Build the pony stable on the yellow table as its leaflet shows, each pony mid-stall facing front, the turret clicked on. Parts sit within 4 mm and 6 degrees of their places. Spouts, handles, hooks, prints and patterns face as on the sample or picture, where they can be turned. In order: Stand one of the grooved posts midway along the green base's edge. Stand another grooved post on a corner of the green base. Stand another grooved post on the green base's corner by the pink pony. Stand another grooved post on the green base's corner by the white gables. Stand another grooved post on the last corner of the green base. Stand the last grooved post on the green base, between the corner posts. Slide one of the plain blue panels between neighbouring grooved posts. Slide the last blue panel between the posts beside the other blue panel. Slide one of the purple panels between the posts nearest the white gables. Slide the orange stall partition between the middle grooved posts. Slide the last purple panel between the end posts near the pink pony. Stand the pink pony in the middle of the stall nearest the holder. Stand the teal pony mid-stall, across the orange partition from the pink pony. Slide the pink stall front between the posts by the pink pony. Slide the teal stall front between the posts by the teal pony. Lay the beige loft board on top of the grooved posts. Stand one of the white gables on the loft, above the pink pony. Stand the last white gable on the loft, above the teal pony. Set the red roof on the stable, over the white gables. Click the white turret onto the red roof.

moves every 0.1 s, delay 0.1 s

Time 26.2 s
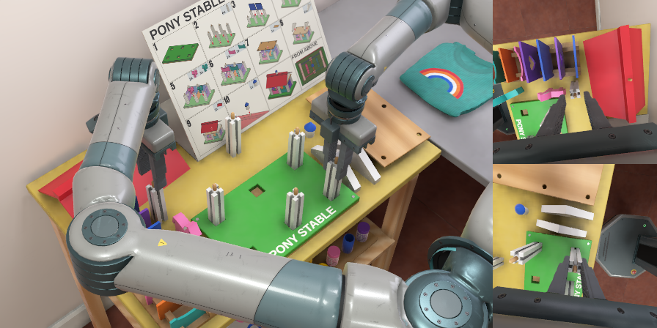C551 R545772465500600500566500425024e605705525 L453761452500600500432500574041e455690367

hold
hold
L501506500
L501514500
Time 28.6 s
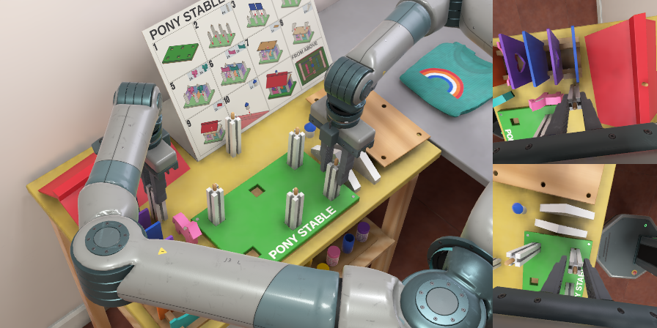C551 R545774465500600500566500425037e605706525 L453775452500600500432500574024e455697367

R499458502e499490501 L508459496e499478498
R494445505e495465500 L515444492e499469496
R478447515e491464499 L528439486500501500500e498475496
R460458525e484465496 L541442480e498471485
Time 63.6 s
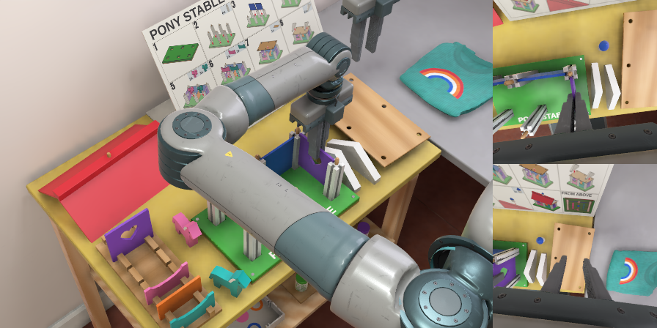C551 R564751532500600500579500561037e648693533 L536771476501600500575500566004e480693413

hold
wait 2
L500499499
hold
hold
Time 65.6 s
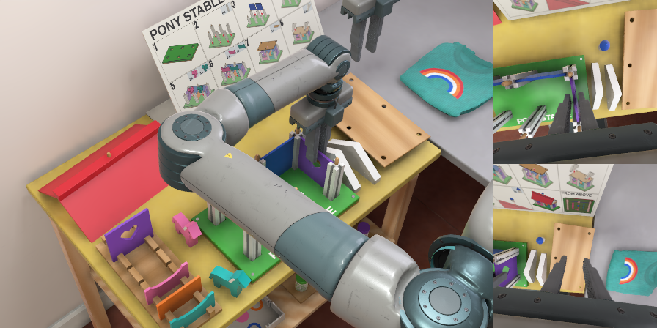C551 R564751532500600500579500561037e648692533 L536771476500600500575500566017e479694413

L487450485500484500500
L478453474500479500500
L467464463500476500500e473478462
L461476455500475500503e468483452
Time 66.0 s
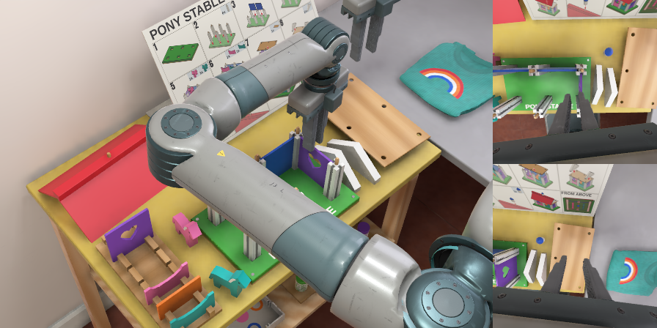C551 R564751532500600500579500561037e648692533 L532757472500600501563499577017e476687409

L457488450499474500500e467491447
L456497448499474500500e468498444
L456504448499474500500e470503442
L456508449499474500500e472505440
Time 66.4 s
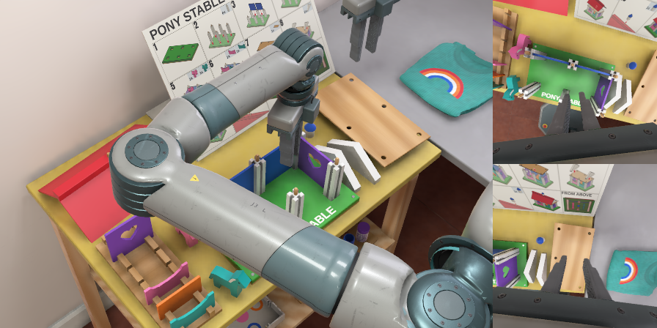C551 R564751532500600500579500561037e648692533 L519753457500600501540499592020e466682393

L456510449499474500500e474507437
L456511449500475500500e478509437
L457512449500475500500e481510436
L457512449500475500500e484510434
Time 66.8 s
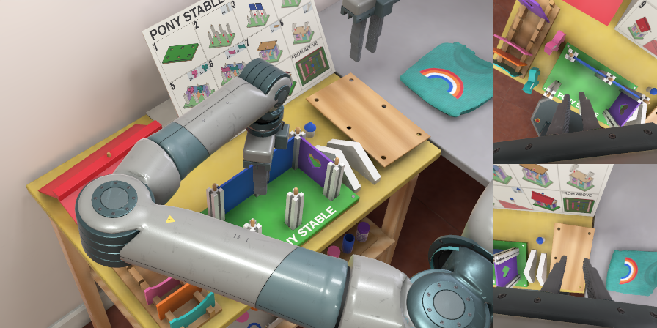C551 R564751532500600500579500561037e649692533 L505756442500600501513499599020e457684374

L456512449499474500500e488507435
L456511449499474500500
L456511449499474500500
L457511449499474500500
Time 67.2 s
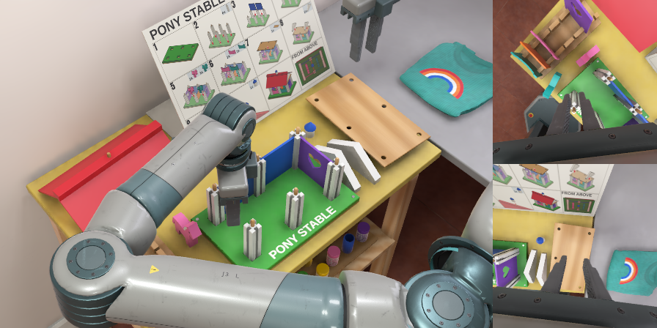C551 R564751532500600500579500561037e649692533 L491760427500600501485499599020e453686353

L457513449500475500500
L457516450500475501500
L459522452500475501500
L462529456499474500500
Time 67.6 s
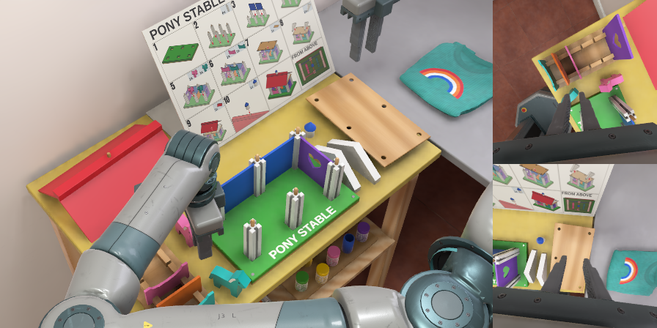C551 R564751532500600500579500561037e649692533 L478765411500600501459499591020e452690332

L470533465499477500500e506512464
L480533477499482500500
L490525487500488501500
hold
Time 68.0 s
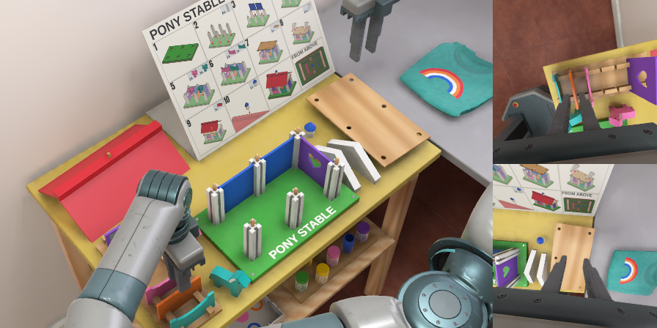C551 R564751532500600500579500561037e648693533 L468775401501600500439500579020e454694318

hold
hold
hold
L501501500
L501509500
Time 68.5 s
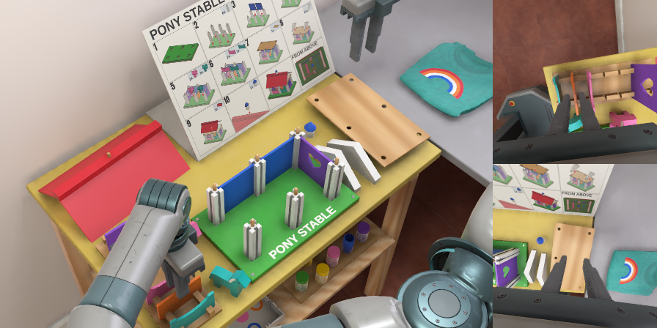C551 R564751532500600500579500561037e648693533 L468777400500600500436500577020e455695317

L501518500
L501523499
L501523499
L501517499
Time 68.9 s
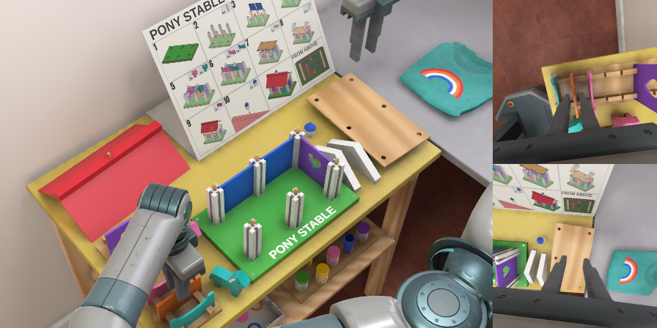C551 R564751532500600500579500561037e648693533 L468781400500600500436500577020e455697318

L501509499500500500500
hold
L501500500500500500480
hold
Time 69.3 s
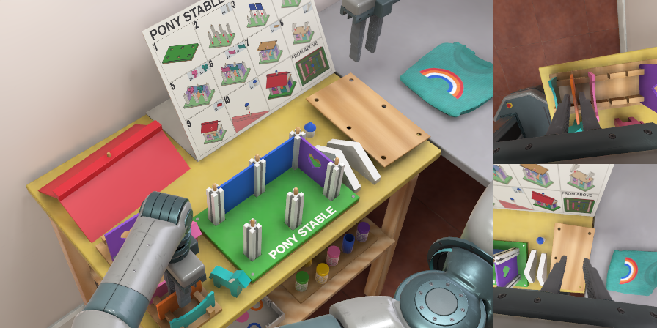C551 R564751532500600500579500561037e648693533 L468786400500600500436500577020e455699318

hold
hold
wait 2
L500489499
L500477499
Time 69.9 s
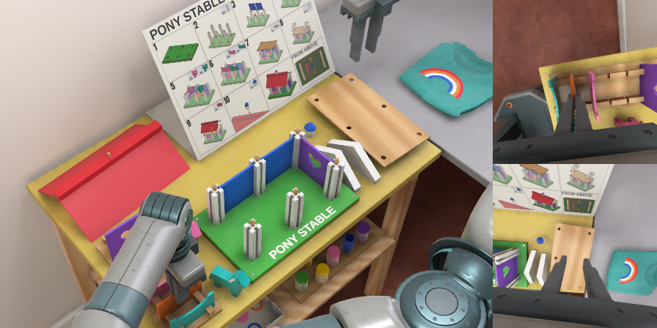C551 R564751532500600500579500561037e648693533 L468786400500600500436500577003e455699318

L500457499
L501442499
L501433500500501500500
L503433501499504500500e500470503
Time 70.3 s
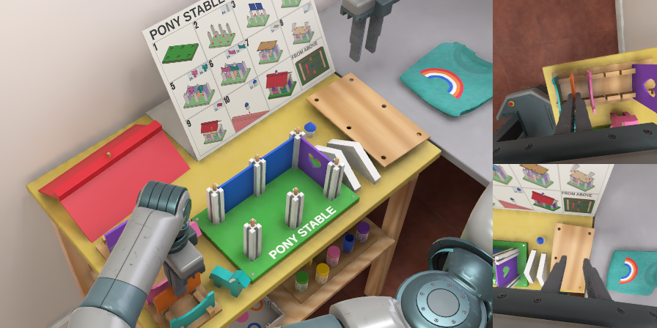C551 R564751532500600500579500561037e648693533 L468776400500600501436500577003e455695317

L508442508499511500500
L515454516499518500500
L521467524500524500500
L526476530500526500500
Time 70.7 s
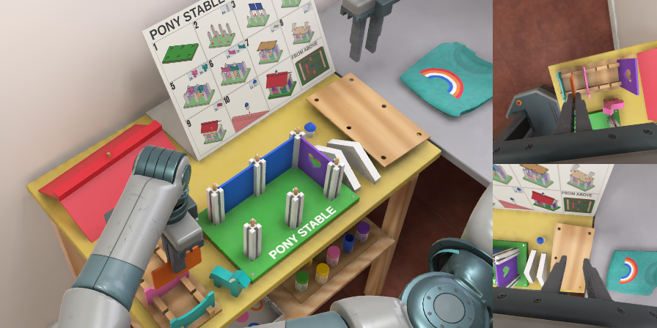C551 R564751532500600500579500561037e648693533 L469757402500600500443500582003e455687318

L529483533500527500500
L530487535500527500500
L531489536500527500500
L531491537500527500500
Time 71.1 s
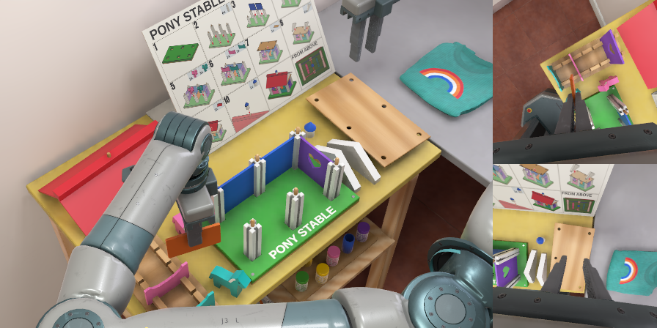C551 R564751532500600500579500561037e648693533 L477751412500600500468500595003e453684331

L531491537501527500500e500492549
L530492537501527500500
L530491536501527499500
L531492536500527499500
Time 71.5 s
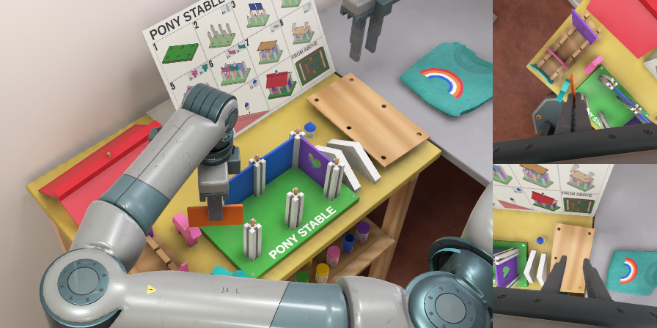C551 R564751532500600500579500561037e648692533 L486749422499600500493500600003e453681346

L531492536500527500500
L531492536500527500500
L531491536501527500500
L531491536501527500500e512494547
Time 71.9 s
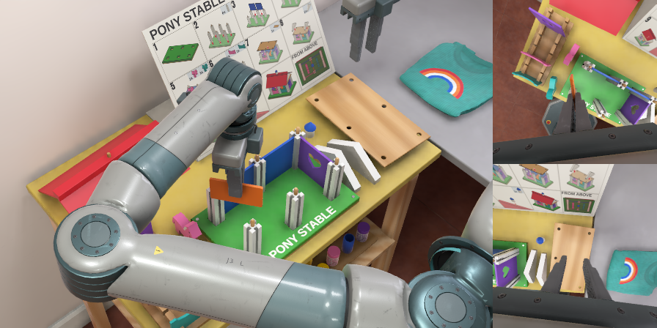C551 R564751532500600500579500561037e648692533 L496746435500600499525501597003e455680361

L530491536501527500500
L530492536501527500500
L530494536500527500500
L530499535500526500500
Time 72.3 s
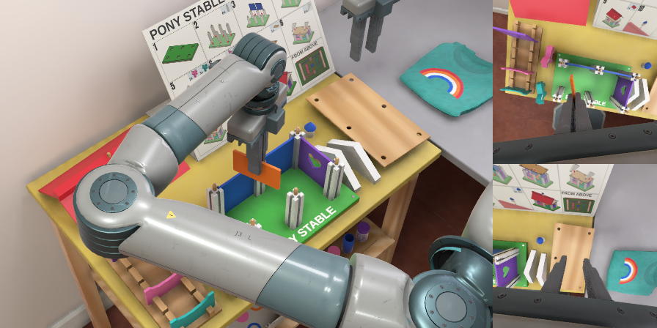C551 R564751532500600500579500561037e649692533 L505744446500600500552500585003e459678375

L524513528500523500500
L518527520501517500500
L510535511501511499500
L505535504e502521508
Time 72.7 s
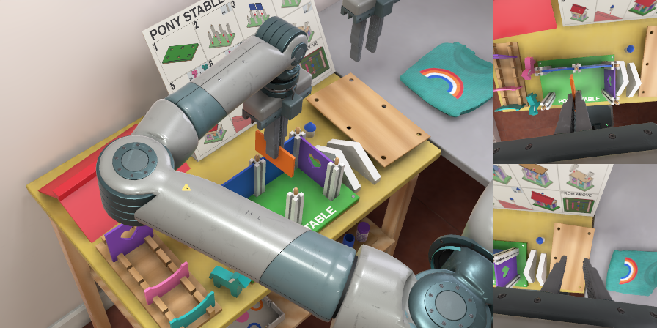C551 R564751532500600500579500561037e649692533 L513746456499600499572501569003e463680388

L501524500
L500513499
hold
hold
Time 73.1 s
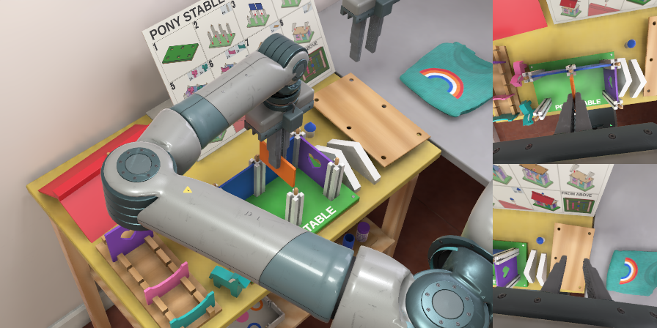C551 R564751532500600500579500561037e649692533 L515755457500600500575500566003e464685389

hold
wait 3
L500499497
hold
hold
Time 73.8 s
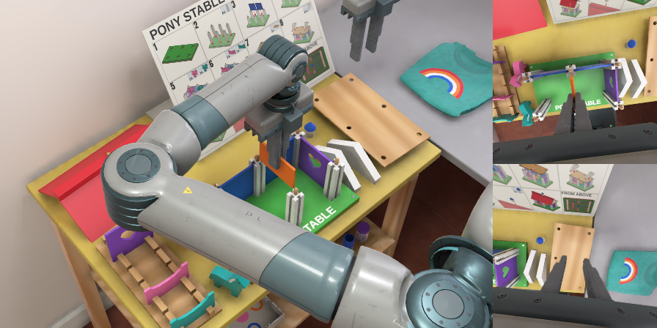C551 R564751532500600500579500561037e649692533 L515756457500600500575500566003e464685389

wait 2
L499502499500500501500
L499505498
L499509498
L500513498
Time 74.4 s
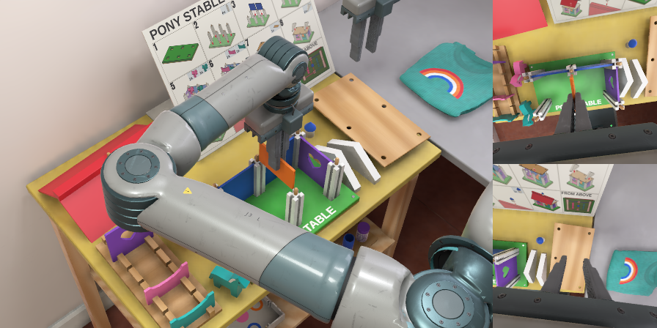C551 R564751532500600500579500561037e649692533 L514756457500600500575500566003e463686389

L500526499501499500500
L500541499
L500557499
L500564499
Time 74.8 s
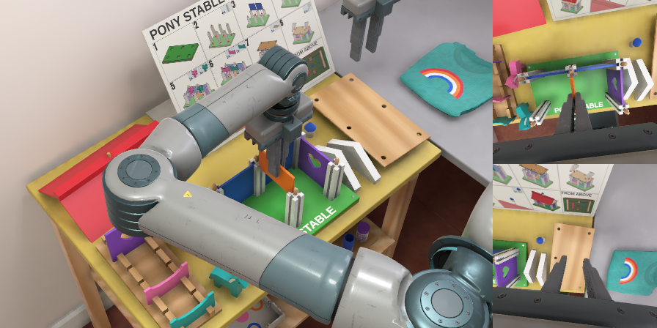C551 R564751532500600500579500561037e649692533 L514763457500600500575500566003e463690389

L500557499
L501542498
L501524498
hold
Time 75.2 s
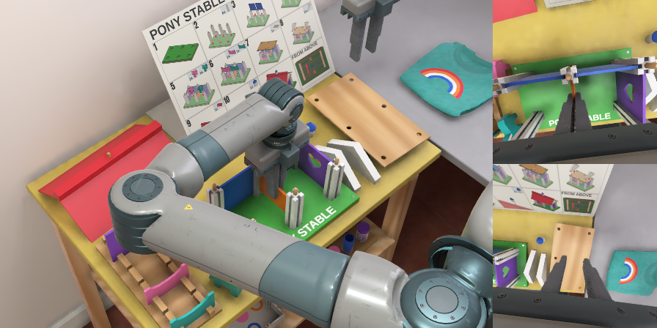C551 R564751532500600500579500561037e649692533 L514781457500600500575500566003e464702389

hold
hold
L500500499500500500513
hold
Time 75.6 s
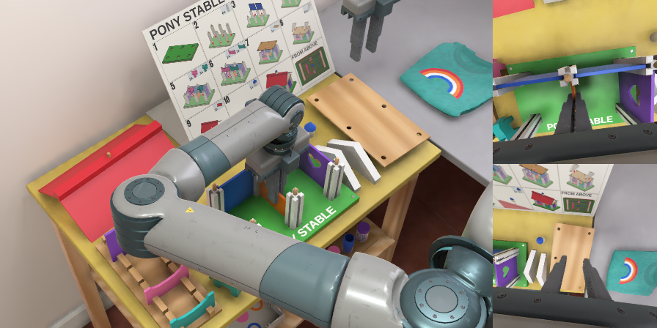C551 R564751532500600500579500561037e649692533 L514784457500600501575500566003e464703389

hold
L500499499
L500497499
L500490499
L500481499e500486502
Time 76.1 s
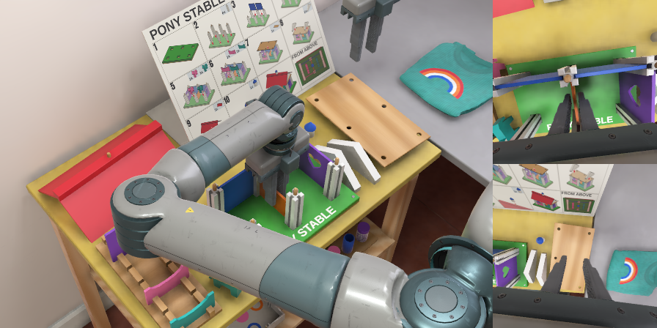C551 R564751532500600500579500561037e649692533 L514784457500600500575500566016e464704389

L498468498500495500500
L496457497500489500500
L489452494500482500500
L481453491500478500500
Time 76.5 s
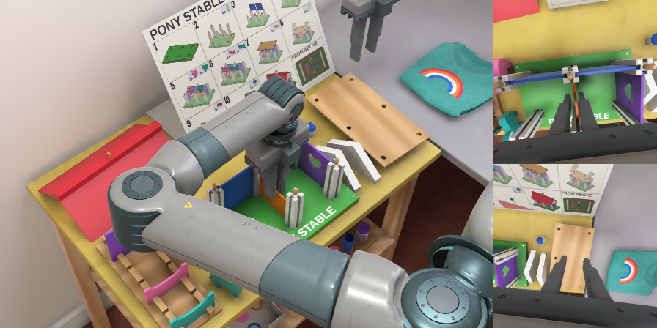C551 R564751532500600500579500561037e649692533 L514776457500600500572500569016e463698389

L471459488500476500500
L464465486500475500504
L458473484500474500500
L454479483500474500500
